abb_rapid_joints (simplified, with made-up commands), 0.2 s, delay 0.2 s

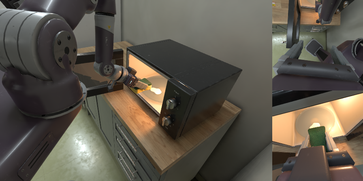R joints 1 60 12 122 42 -65 11, 445 -330 141, 53 -62 -58, -75 -66 1, 51. L joints -30 -4 1 137 36 33 126, 282 -25 400, 8 -43 -90, -83 -52 17, 94. Torso joints 946. Camera -142 -393 544, 79 12 -61, 19 -98 5
T_ROB_R: MoveAbsJ [0.7,60.0,12.5,122.1,42.4,-64.8,11.3], v10, fine, tool0;
T_ROB_R: g_MoveTo 51.1;
T_ROB_L: MoveAbsJ [-30.2,-4.0,1.3,137.0,36.4,33.5,125.9], v10, fine, tool0;
T_ROB_L: g_MoveTo 94.0;
Set_torso [946.3];

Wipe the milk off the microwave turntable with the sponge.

T_ROB_R: MoveAbsJ [3.9,59.2,13.4,123.0,33.4,-67.7,9.7], v80, fine, tool0;
T_ROB_R: g_MoveTo 49.8;
T_ROB_L: MoveAbsJ [-30.3,-4.0,1.3,137.0,36.3,33.5,126.0], v10, fine, tool0;
